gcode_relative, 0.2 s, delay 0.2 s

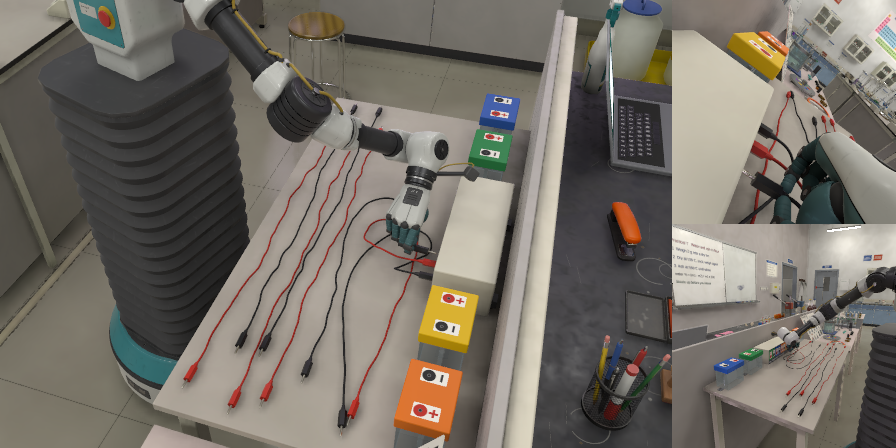R 48 -690 39, -25 -8 -97, -94 -21 26, 0, tips 18 36 106, 19 53 107, 6 45 63, -10 43 56, -22 42 51. Base. Camera -849 -1136 1019, 60 43 -67, 58 -81 0

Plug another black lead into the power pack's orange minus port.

G91 G1 X1.8 Y-3.3 Z0.2
